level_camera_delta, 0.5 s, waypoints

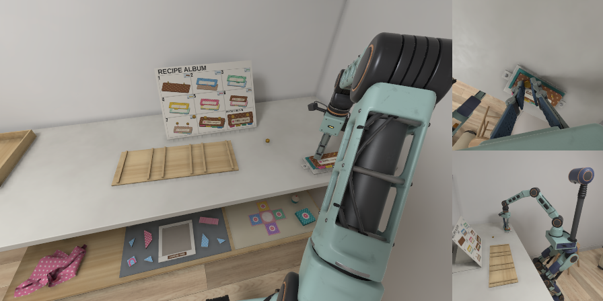R 356 531 565, 0 100 0, 53 0 85, 17. Base. Camera 580, 0 68 74, 100 0 0

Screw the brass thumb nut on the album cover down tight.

R500502500499636501492 B500500500
